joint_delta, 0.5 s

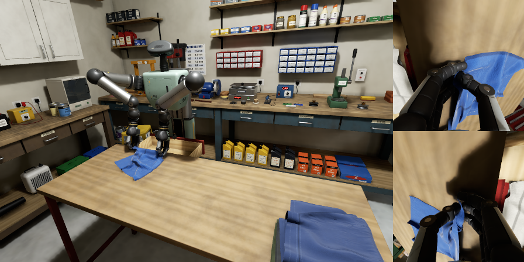R joints 110 15 -128 133 -60 -25 21, 414 -95 865, 33 0 -94, -94 -1 -33, 1, tips 0 -5 142, 23 6 145, 0 13 147, -23 6 145. L joints 107 30 -127 135 -62 -29 8, 426 152 868, 34 -1 -94, 94 0 34, 0, tips 0 4 145, 23 7 143, 0 -12 150, -23 5 143. Torso joints 721. Base. Camera 1350 852 1463, -84 -40 -37, -41 91 -5

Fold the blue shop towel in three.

R512511503497517548482515t500488503i500509502m500501499r500508502 L502500501501499502501500t500486493i500500501m500518493r500500500 T499 B500500500
